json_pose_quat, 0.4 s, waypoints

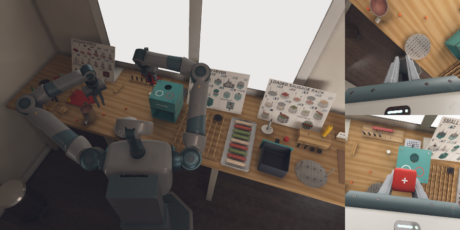R 648 -7 382, 35 -12 -93, -31 -95 1, 42. L 490 307 317, 0 0 -100, 55 -83 0, 21. Base. Camera -501 -205 1446, 62 4 -78, 2 -100 -4
{"right": {"position": [0.648, -0.007, 0.382], "rotation": [0.032, 0.970, -0.153, 0.185], "gripper": 0.042}, "left": {"position": [0.490, 0.307, 0.317], "rotation": [0.000, -0.958, -0.288, -0.001], "gripper": 0.021}, "base": [0.000, 0.000, 0.000]}

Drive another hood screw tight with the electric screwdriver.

{"right": {"position": [0.652, 0.004, 0.382], "rotation": [0.030, 0.969, -0.158, 0.188], "gripper": 0.032}, "left": {"position": [0.489, 0.306, 0.318]}, "base": [0.000, 0.000, 0.001]}
